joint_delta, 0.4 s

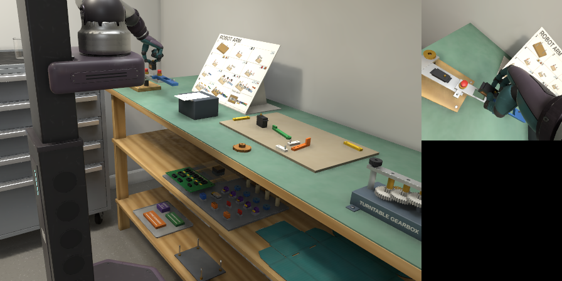R joints -86 74 -53 63 26 38 54, 460 548 983, 0 3 -100, 100 3 0, 7, tips 19 31 107, 18 61 108, 7 45 63, -10 43 56, -22 42 51. Torso joints 817. Base. Camera -302 -1082 1301, 52 77 -36, 84 -55 4

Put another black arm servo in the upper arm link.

R505524509491503482508493t499507496i501491495m500499501r500500500l500500500 B500500500
